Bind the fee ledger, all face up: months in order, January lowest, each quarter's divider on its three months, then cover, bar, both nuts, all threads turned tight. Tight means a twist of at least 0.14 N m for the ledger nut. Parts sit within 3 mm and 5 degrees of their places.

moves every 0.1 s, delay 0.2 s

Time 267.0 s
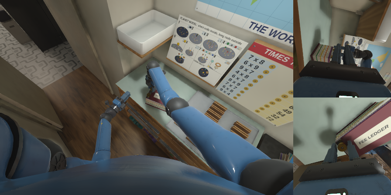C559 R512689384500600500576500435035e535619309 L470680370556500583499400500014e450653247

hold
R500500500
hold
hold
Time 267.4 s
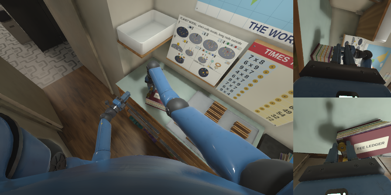C559 R511689384500600500587500451028e535619308 L470680370556500583499400500014e450653247

hold
hold
R500500500500522500500
R500500500500544500500
R500500500500552500500
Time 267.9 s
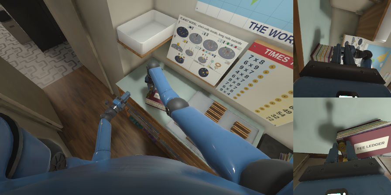C559 R511689384500600500580500439027e535619309 L470680370556500583499400500014e450653247

R500500500500552500500
R500500500500552500500
R500500500500553500500
R500500500500553500500
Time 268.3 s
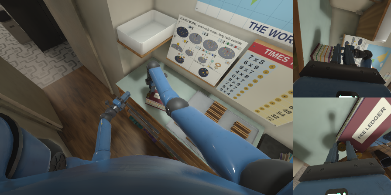C559 R511689384500600500523500403027e535619309 L470680370556500583499400500014e450653247

R500500500500552500500
R500500500500552500500
R500500500500553500500
R500500500500553500500
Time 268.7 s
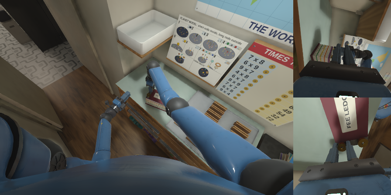C559 R511689384500600500438500422027e535619309 L470680370556500583499400500014e450653247

R500500500500552500500
R500500500500552500500
R500500500500553500500
R500500500500553500500
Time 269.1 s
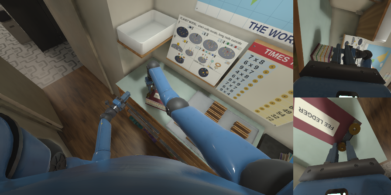C559 R511689384500600500400500490027e535619309 L470680370556500583499400500014e450653247

R500500500500552500500
R500500500500552500500
R500500500500553500500
R500500500500553500500
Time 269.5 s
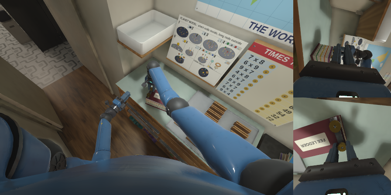C559 R511689384500600500418500557027e535619309 L470680370556500583499400500014e450653247

R500500500500552500500
R500500500500553500500
R500500500500553500500
R500500500499552500500
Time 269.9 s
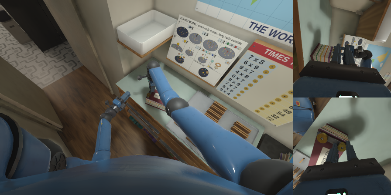C559 R511689384500600500484500599027e535619309 L470680370556500583499400500014e450653247

R500500500499552500500
R500500500500553500500
R500500500500549500510
R500500500500531500508
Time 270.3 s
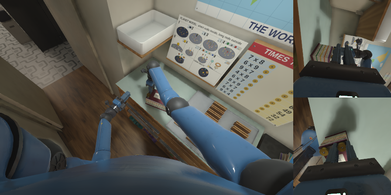C559 R511689384500600500568500573027e535619309 L470680370556500583499400500014e450653247

R500500500500512500500
hold
hold
R500499500500500500500
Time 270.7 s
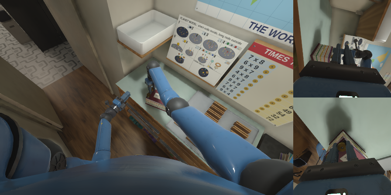C559 R511689384500600500586500551035e535619309 L470680370556500583499400500014e450653247

hold
hold
hold
R500500499500478500500
R500500500500455500500
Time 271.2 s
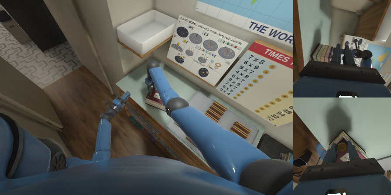C559 R511689384500600500586500551035e535619309 L470680370556500583499400500014e450653247

R500500500500448500500
R500499500500448500500
R500499500500448500500
R500500500500447500500
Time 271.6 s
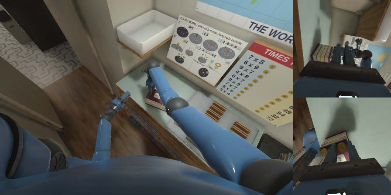C559 R511689384500600500548500588035e535619309 L470680370556500583499400500014e450653247

R500500500500447500500
R500500500500448500500
R500499500500448500500
R501499499500448500500
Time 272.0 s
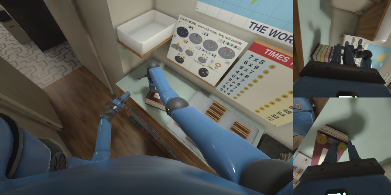C559 R511689384500600500461500592035e535618309 L470680370556500583499400500014e450653247

R501500499500447501500
R500500500499447500500
R500500500500448500500
R500499500500448500500
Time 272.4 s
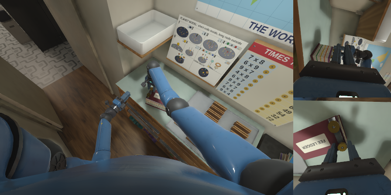C559 R512689384500600500407500536035e535618309 L470680370556500583499400500014e450653247

R500500499500448500500
R499499500500447500500
R500500500500447500500
R500500500500448500500
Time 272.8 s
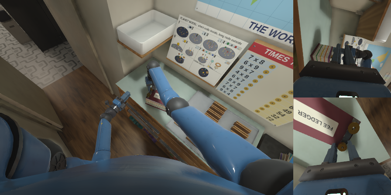C559 R511689384500600500409500458035e535619309 L470680370556500583499400500014e450653247

R500500500500448500500
R500500500500447500500
R500499500500448500500
R500499499500448500500
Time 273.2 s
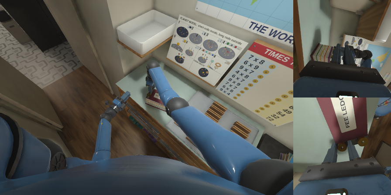C559 R511689384500600500467500405035e535618309 L470680370556500583499400500014e450653247

R500500499500447500500
R500500500500447500500
R500499500500448501500
R500499500500451501465
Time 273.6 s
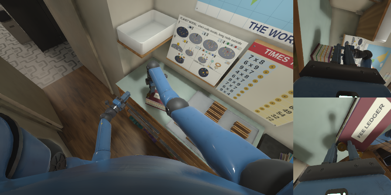C559 R511689384500600500546500411035e535619309 L470680370556500583499400500014e450653247

R501500500500469500500
R501500500500488500500
R500500500
hold
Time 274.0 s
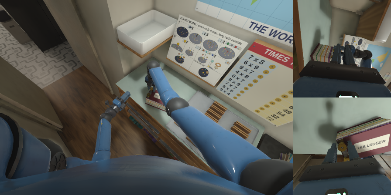C559 R511689384500600500587500450035e535619309 L470680370556500583499400500014e450653247

hold
hold
hold
hold
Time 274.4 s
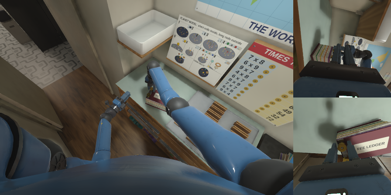C559 R511689384500600500587500451027e535619309 L470680370556500583499400500014e450653247

R500499499500521499500
R500499499500543499500
R500499500500550500500
R500499500500550500500
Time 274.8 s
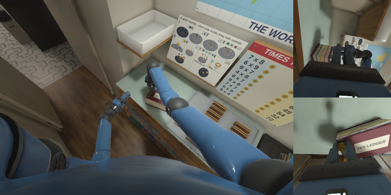C559 R511689384500600500574500433027e535619308 L470680370556500583499400500014e450653247

R500499500500550500500
R500499500500551500500
R500499500500551500500
R500499500500550500500
